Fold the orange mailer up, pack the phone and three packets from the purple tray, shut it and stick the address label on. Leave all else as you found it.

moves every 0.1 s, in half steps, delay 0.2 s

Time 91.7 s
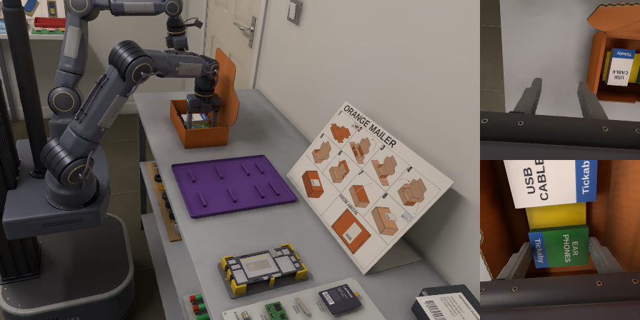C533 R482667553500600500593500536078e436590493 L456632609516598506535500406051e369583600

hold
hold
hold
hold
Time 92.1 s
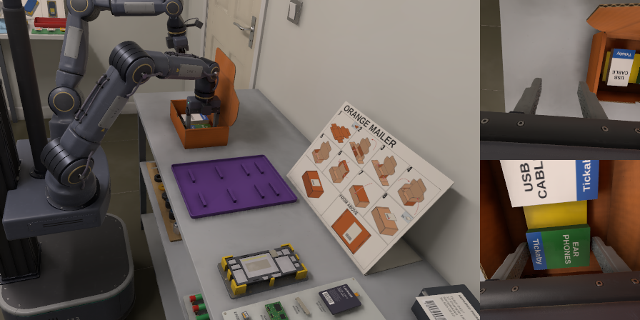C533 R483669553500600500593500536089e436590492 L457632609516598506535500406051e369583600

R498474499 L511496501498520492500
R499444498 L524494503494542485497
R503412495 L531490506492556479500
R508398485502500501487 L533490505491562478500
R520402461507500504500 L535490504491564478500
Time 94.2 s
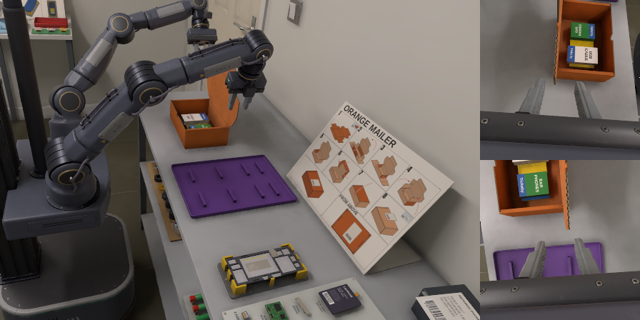C533 R511627523488594532594500535040e448597477 L479625612523576440406500465042e396604618

L499498498
hold
L499498496
hold
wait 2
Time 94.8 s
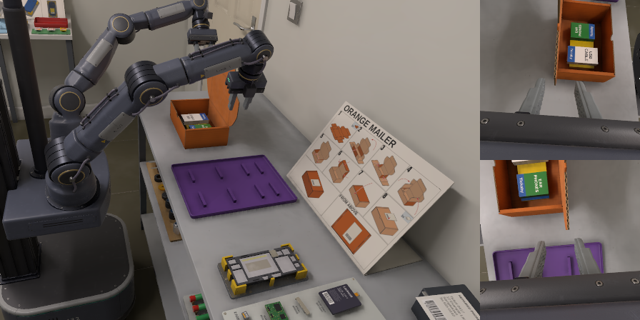C533 R511628523488594532594500535040e448597478 L479625612523576440406500465042e397604618

R497502511 L504510493
R497506526 L510524483
R493510542 L514538475
R491510546 L517540472
R490510545 L516540470
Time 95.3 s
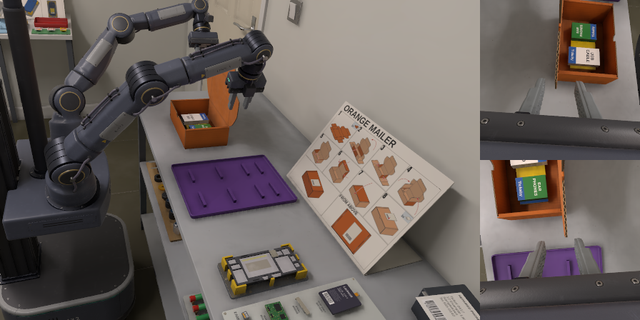C533 R511629527488594532594500535040e449597479 L480629609523576440406500465042e396604618

R493510540 L516534475
R494504523 L508520485
hold
hold
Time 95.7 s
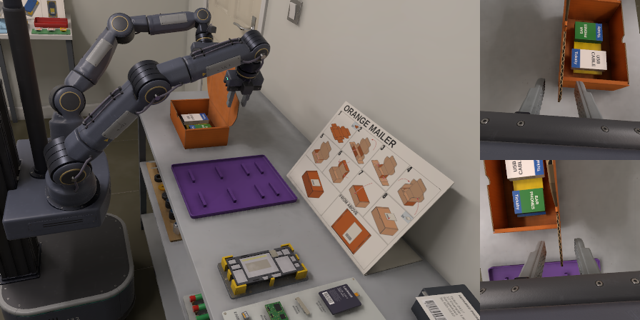C533 R510631535488594532594500535040e449598483 L484636604523576440406500465042e396604618

R498500499500500500460 L498498499500500500460
L498498499500500500460
L498498499500500500460
hold
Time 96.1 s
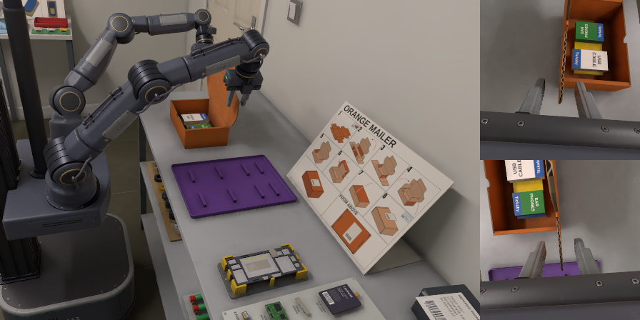C533 R509631536488594532594500535040e449598484 L484637604523576440406500465042e396604618

L498498499502500499468
R499498498
R499498498
hold
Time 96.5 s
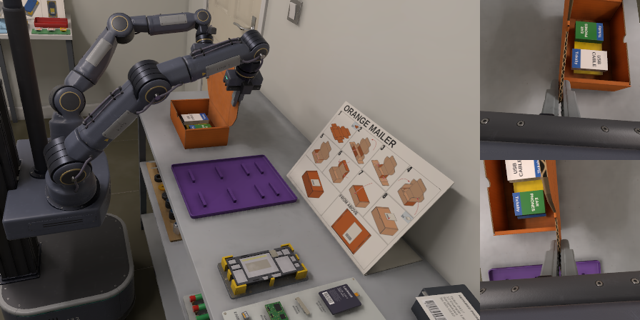C533 R509631536488594532594500535003e449598484 L484637604523577440406500465004e396604618

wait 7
R499498496
hold
hold
R491498498500520500500 L493498496500480500500
R485498498500542500500 L487498491500460500500
R479498498499556498500 L482500489500444500500
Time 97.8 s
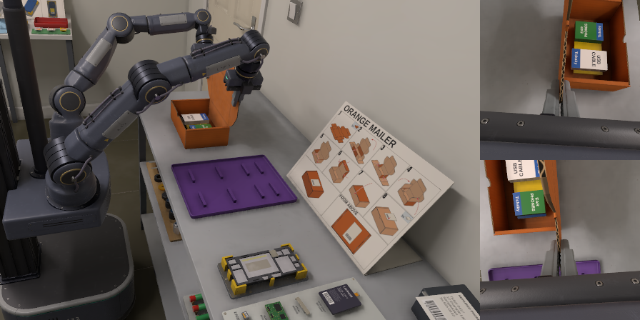C533 R509631536488594532594500535002e449598484 L484637604523577440406500465002e396604618

R479498498500562500500 L482500487500438500500
R478500502501564498500 L482500482499436498500
R476500503501564498500 L482500480501436498500
R474500505501564498500 L484500480501438498500
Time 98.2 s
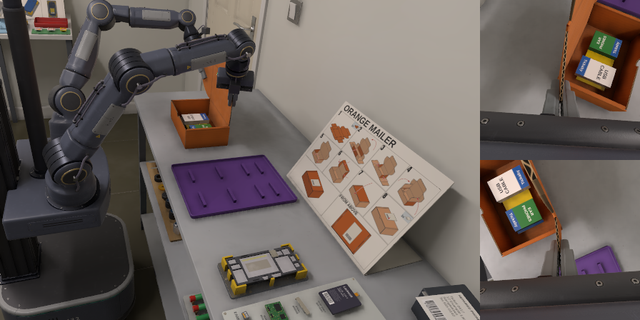C533 R506631536500594534600500501002e440590477 L481637602542576451424500435002e379593615

R474500505503564497500 L486502479501438496500
R475502507505564494500e445476491 L487504477500436494500
R475502507507562494500 L487504477500438494500
R476502509507558494500 L489506476500444494500
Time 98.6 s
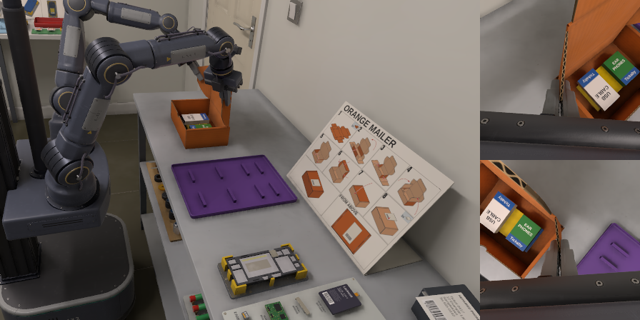C533 R501631537520593531587498451002e428583473 L478637598564574479466502406002e364584604

R479502508507552494500 L489506478500450494500
R479504506508550493500 L491506478499452490500
R477504507510548491500 L491508478499452488500
R476506505513546488500 L491510478497454484500
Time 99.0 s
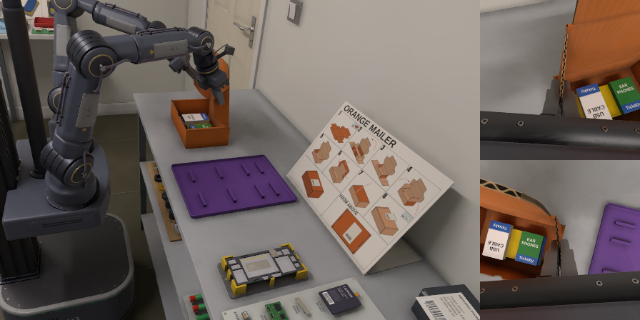C533 R497632538536590525561497421002e419580471 L476638594572570507506503400002e357581598

R473512502516538483500 L491514482500462477500
R470516498518534476500 L484520482504468470500
R467520495520524469500 L481524485506476465500
R470524490518512463500 L480528489510486462500
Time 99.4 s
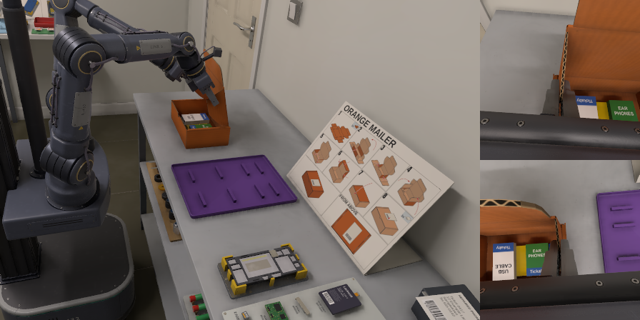C533 R493634539551584520537500407002e412578469 L474639590575560527533500406002e358580595

R469530488519506459500 L481532493513492459500
R471532488519504457500 L482534495515496458500
R476532490517502460500 L484534496515496460500
R482524495512500471500 L489524497511498472500
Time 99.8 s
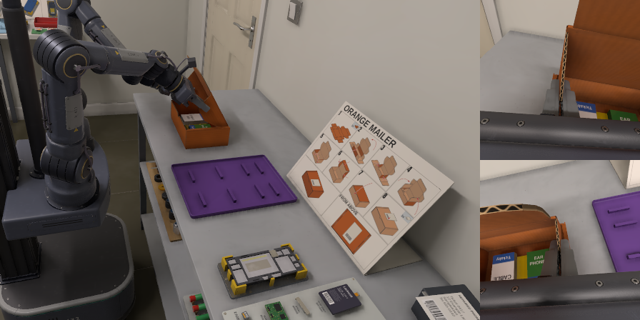C533 R486640538575561524527505404002e406578460 L470645587587530539543495410002e363580594

R491510498505500488500 L496512499505498488500
L498504501
hold
R496498501500500500528
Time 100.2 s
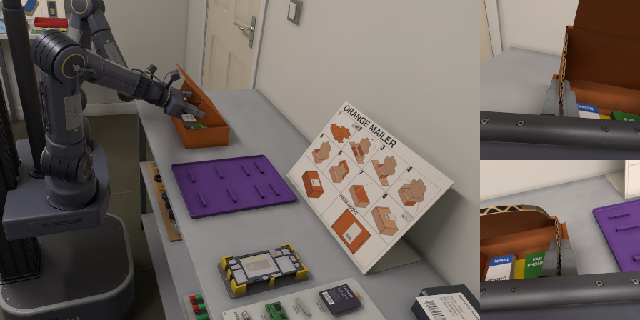C533 R484644537585545528528507404002e405578459 L469649586591512541542493409002e375581592

hold
hold
hold
hold
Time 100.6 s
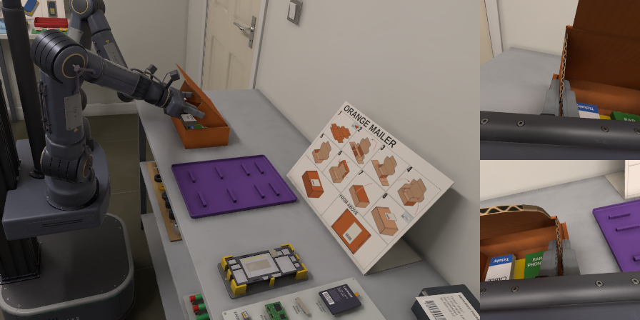C533 R484644537585545528528507404014e405578459 L468649586591511541542493409002e376581592

R499498498
hold
R481490493
R458476485500500500509
R447458468490488503500
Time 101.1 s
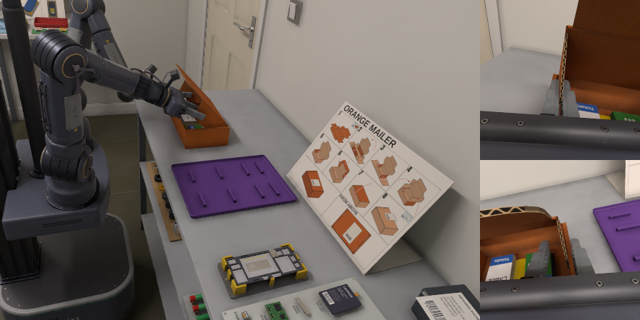C533 R483644537585545528528507404030e405578459 L468649586591511541542493409002e376581592

R454446449474472505515
R476444440462460507500e506558369
R496452443459454508500e515558394
R510460449459454508508e522550425
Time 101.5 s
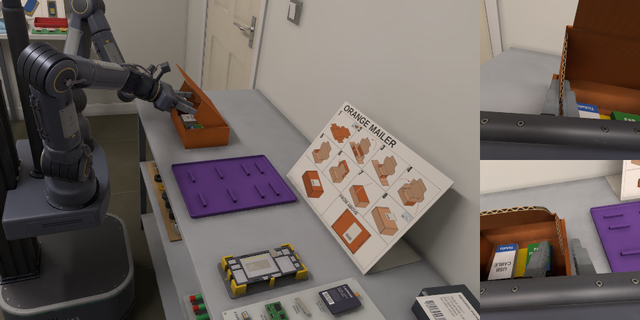C533 R475637531581549531536500407040e403583443 L468649586591511541542493409002e376581592

R515456458454450507500e529534456
R514452469448444509512e530514489
R511446495445440510500e518478539
R508442521445438510513
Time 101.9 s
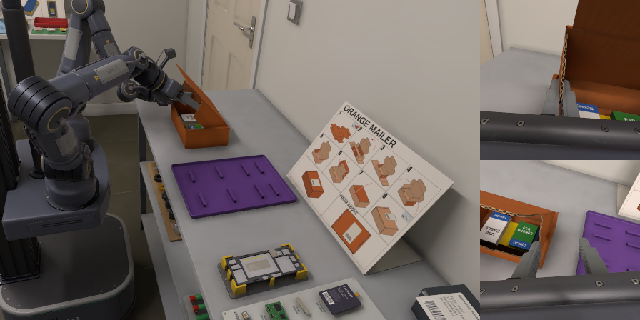C533 R476627520566564539565478427053e407593425 L468649586590511541542493409002e376581592

R504442541446442509500
R501442546452446506500
R500450556457452504509e445444689
R504468584462454505500
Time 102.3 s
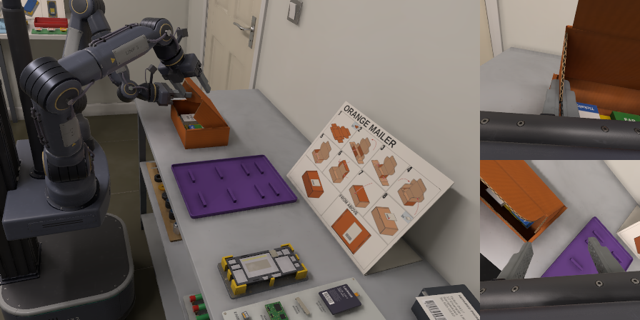C533 R478618521546581536588466466078e406584442 L468649586590511541542493410002e376581592

R506490613466460506506
R505504626471466506500
R503510624474472505507
R498516615478474504500
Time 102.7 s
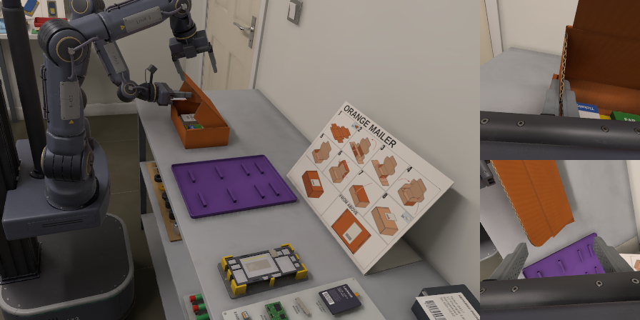C533 R479609535532592522594466507093e401577481 L468649586590511541542493409002e376581592

R489524597483478505500
R474538547488488508500
R465550502493496510500e480496502
R464560485496500514500e476490488
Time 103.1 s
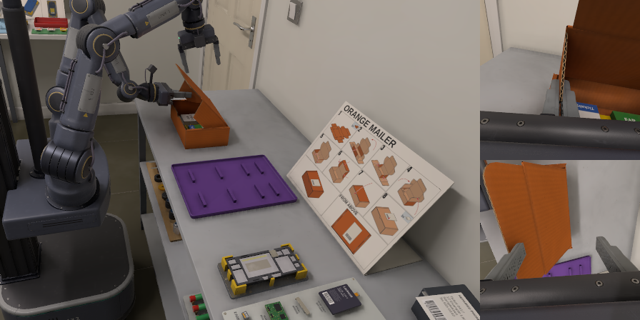C533 R479613562523597510591475534100e412585507 L468649586591511541542493409002e376581592

R473568487495500518503
R483568490493500519500
R490562493492500517483
R490550493496500507500
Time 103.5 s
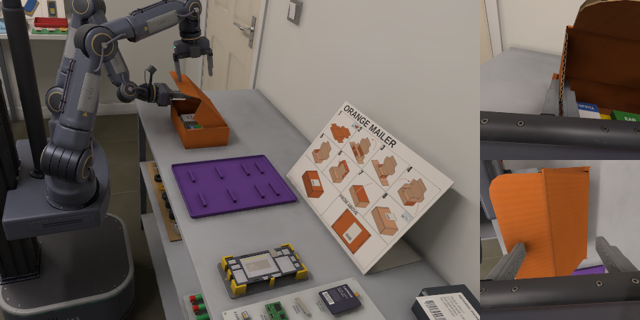C533 R473624563514599506592485536099e409584507 L468649586591511541542493409003e376582592

R493538496503500495461
R495532497508500483500
R509534502511500472460 L501492502499498502500
R522536504515502458472
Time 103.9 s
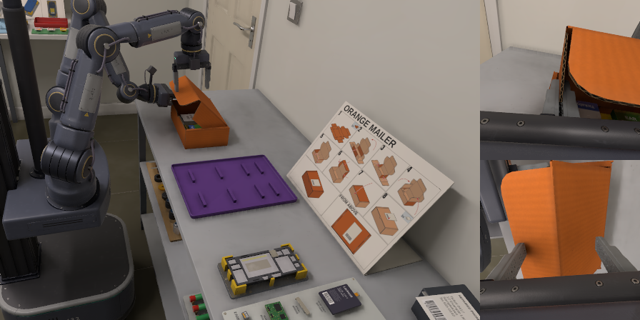C533 R471633562507600503593493537092e409584507 L468650586591511540541493409002e377582592

R516518506518500455500e441480461 L496494495
R506512500513500473500e460488476
Re483496492
R502504499501502498497
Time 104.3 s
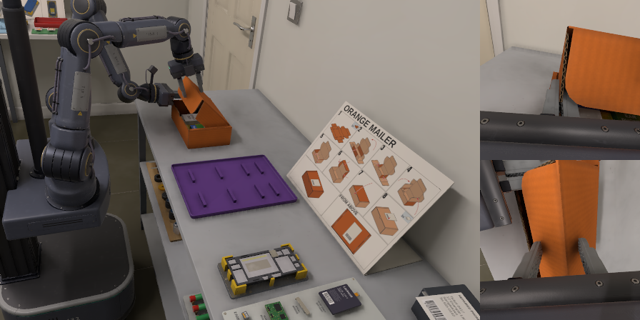C533 R472637562526596510589472536051e400580500 L469650587590512542543494410003e377582592

hold
R499504498
hold
L499494496499502498522
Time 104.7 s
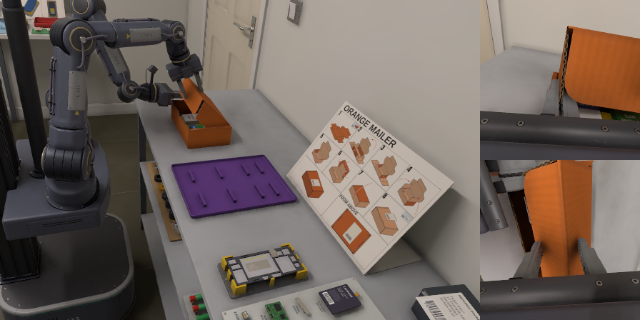C533 R473638563534593514586463534049e397580499 L468650587590513542543494410002e376581592

hold
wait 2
R496506501501500502490
R496506501501500502490
R496506501501500502490 L492496494
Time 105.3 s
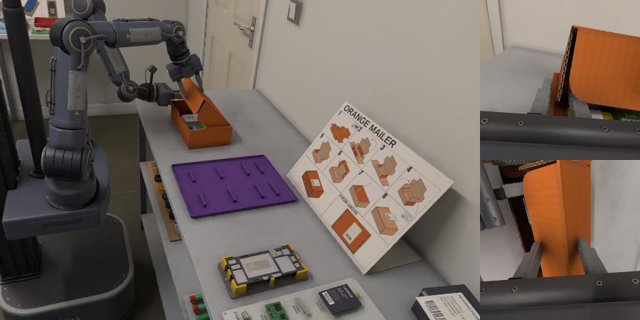C533 R474638562535593513586463534050e397580499 L468649587590512541542493410023e376581592

L468490482
R498508501501500502504 L440486474498500501500
L421480471499500502500
R499508498 L414478490496500507510
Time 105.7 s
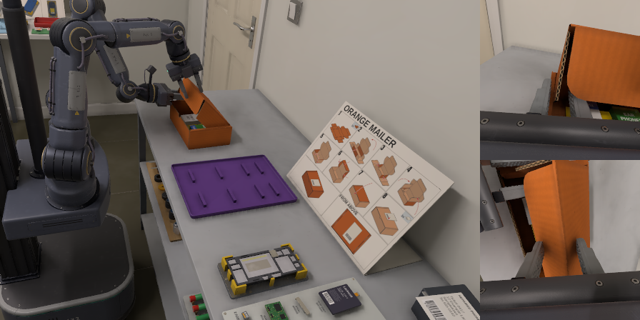C533 R473638562534593514586463535045e397580499 L466650585590512541542494410024e375581592

L422480531492500517500
L428480567489502526515
L440486574488502529500
L451486560488502524500
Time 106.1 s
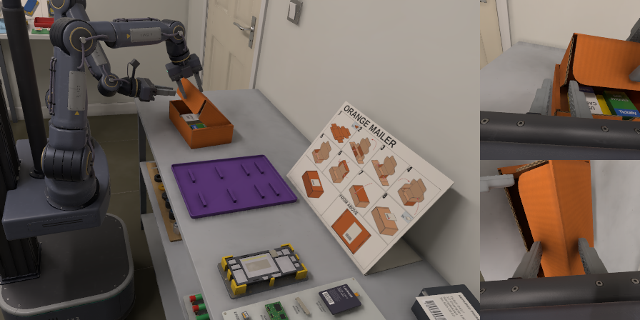C533 R473638562533593514586464535051e398580499 L451646585589519541543494410024e354580595

L469490538494502514500
L486494517498502507500
hold
hold
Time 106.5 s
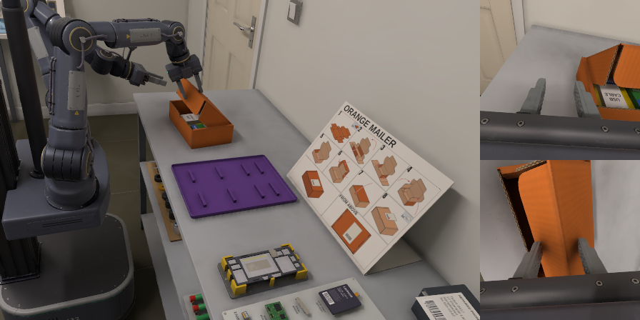C533 R473638562534593514586464535050e398580499 L441643598586536537542495409040e323588596

hold
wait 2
L501500498
hold
hold
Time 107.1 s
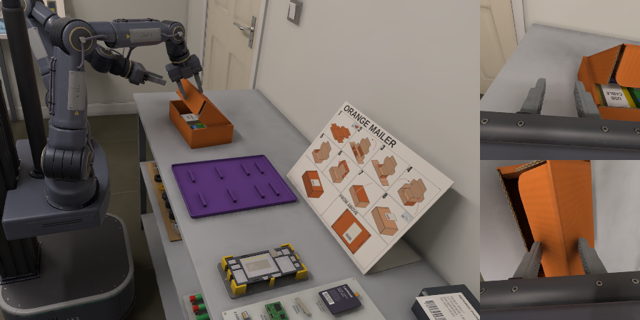C533 R473638562534593514586464535050e398580499 L441643598585537537542495409040e322588595

hold
R501516502508490483500
R497532505514480469500
R490542501519482459500
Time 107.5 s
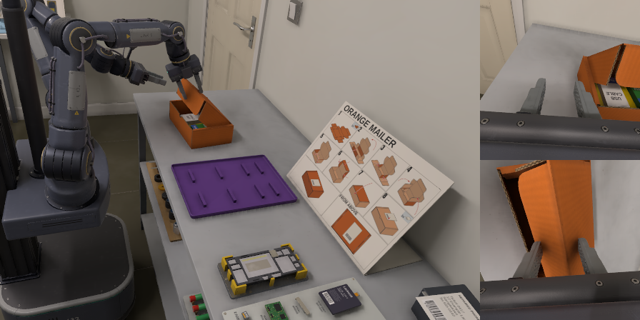C533 R473639563534593514586463535050e398580499 L441643598585537537542495409040e323588596

R486540496520494461500
R483536492515498473500
R485528492507500490503
R488516493494500514500
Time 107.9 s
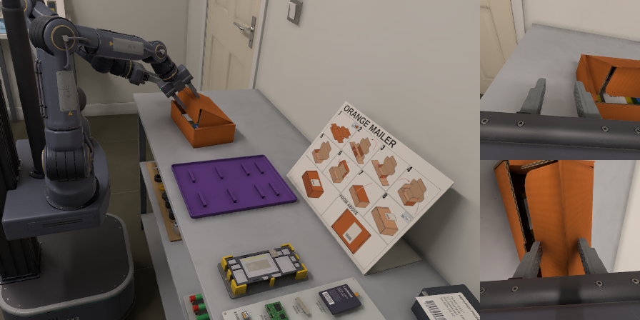C533 R471647563556578528569438536051e389578492 L441643598585537537542495409040e323588596

R489506491481500535515
R486500489474500547500
R480504487473500550525
R476514488476500547500e546512545
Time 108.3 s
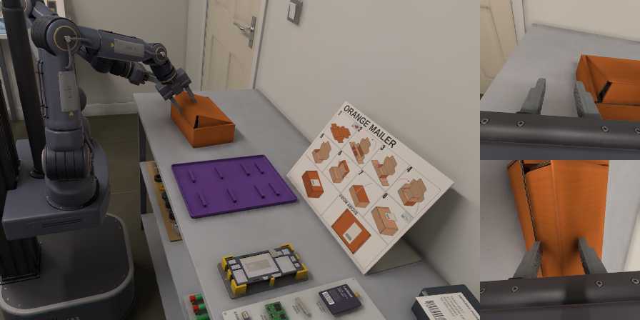C533 R468650561545586523576449540057e390578491 L441643598585537537542495409040e323588596

R478528488479500542500e539516547
R483540490485500527500
R492542494492500515500
R494528495
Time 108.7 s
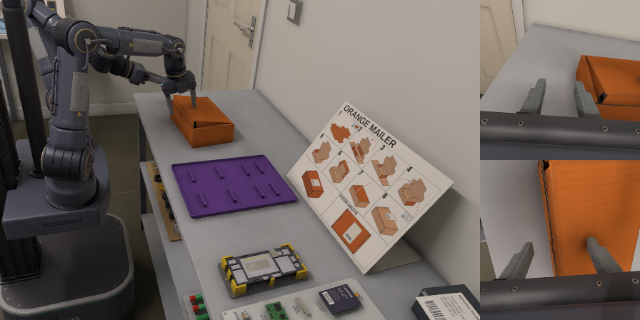C533 R464654559516598508587482545076e400580498 L441643598585537537542495409040e323588596

hold
hold
R497504497499500502500
hold
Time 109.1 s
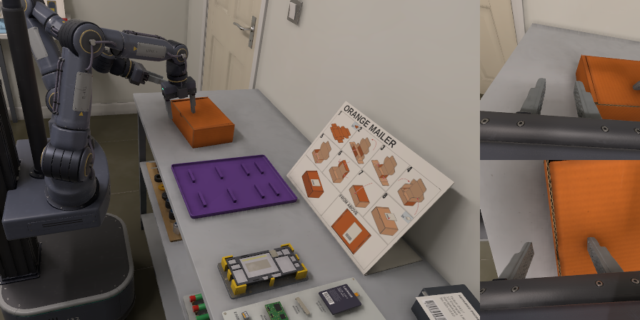C533 R464658559513599507588485546076e403581501 L441643598585537537542495409040e323588596

hold
R497476497 L501498502497500505500
R502448491500500500496 L503496503496500509497
R526430467502502493500 L508492506494498514500
R550434437504504486492 L510490505491498519500
R569450415508504479500e495484433 L512490507490500522497
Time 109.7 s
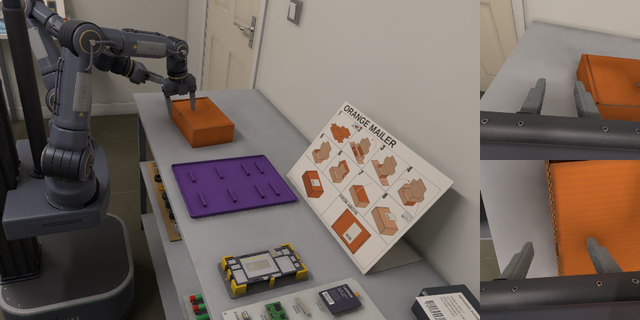C533 R464653559513599507588486546075e403580500 L441643599584540537542495409040e323588595

R576468405510506476496e495484426 L510490507488500524495
R580478397509506474500e498488421 L510490507488500524500
R580480397509506474496e502494422 L510490505490500524497
R582478397509506472500 L510492507490500524500
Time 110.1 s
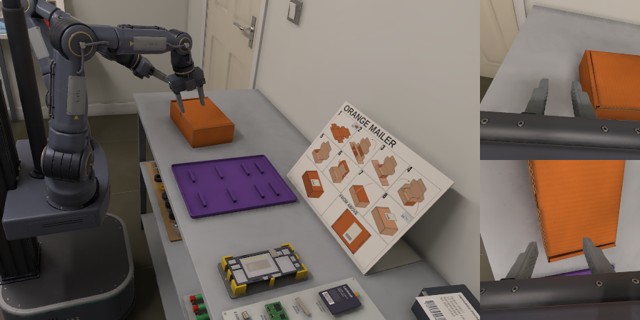C533 R476643543526596511586472542063e402577487 L444641601577555534543495410032e325587596

R580478402509506474496 L510490507488498524500
R581480399509506474500 L510490507488498524500
R581484399509506474496 L510490507490500524495
R581488399509506472500 L509490508490500524500
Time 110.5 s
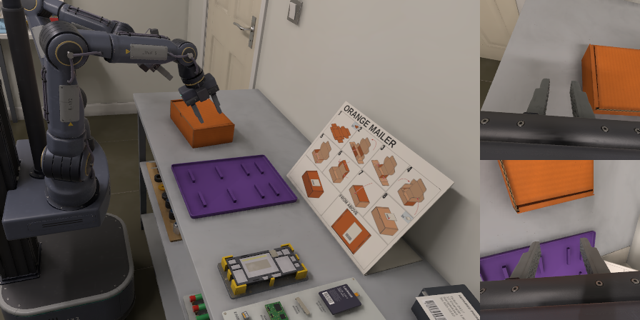C533 R491639525541590515582456537055e403577470 L446640602567568530544496410029e331585597

R583490399509506472495 L509488508488500524500
R583494399509506474500 L509488508488500524500
R583496401509508474496 L509488508490500524495
R581500406507506475500 L507490508490498524500
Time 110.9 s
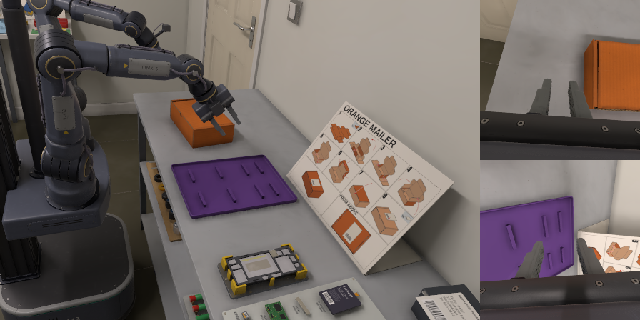C533 R507636504557580518574440531046e404579458 L448638604554580525545497411024e340583596

R579502408507506475496 L507490508490498522500
R576506411508506477500e539504518 L509490508490500522500
R573508416508506479500e547508511 L508488506491500519500
R569510424508504479496e551512498 L506490507491500519496
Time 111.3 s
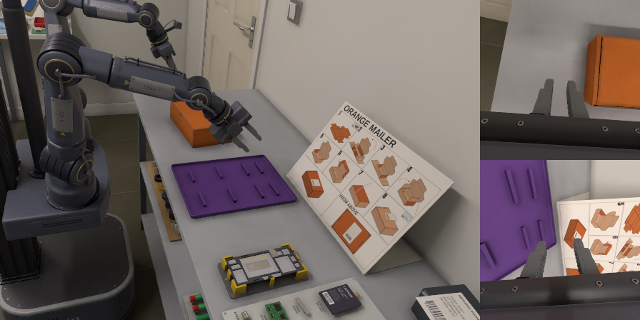C533 R526637482572566520562425523038e408579458 L450636606538591518546498411019e350581596

R567512422508504479500e556518486 L504490507491500519500
R564512425506504479496 L504490505492500517500
R552510441506504484500 L503492503495498512500
R534504461505502488500 L501496502498498507500
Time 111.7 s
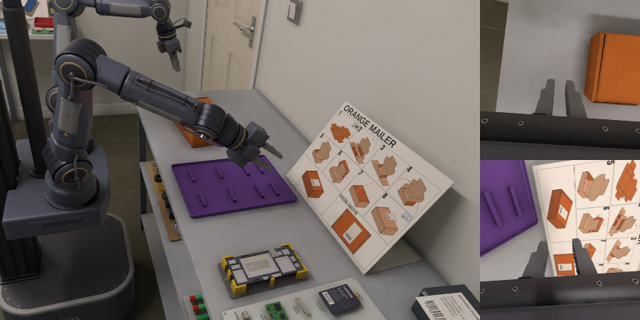C533 R540639465582554521551416516034e419582458 L452634607524596512546499411015e360580595

R526502474504502491500e523516479 L499498502
R524504474502502491500e517520460 L499496502499500502500
R523504472502502491500e513526444 L501498502499500502500
R523502470502502493500e512528440 L500498500499500502500
